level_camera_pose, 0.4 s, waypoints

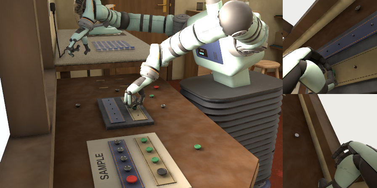R -250 241 1126, -1 100 0, -65 -1 -76, 34, tips 12 8 93, 13 71 94, 6 36 62. L -23 375 893, -1 100 0, 77 1 64, 0, tips 14 -34 87, 16 -46 88, 5 -37 62. Base. Camera 406, 0 34 94, 100 0 0
R438560531499600500435499424034t500500500i500500500m500500500 L494594473499600500577501564000t500500500i500500500m500500500 B500500500

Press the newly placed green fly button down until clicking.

R437560531500600500435500424034i500501500 L494593473500600500577500564001t501500503i500501502m500500496
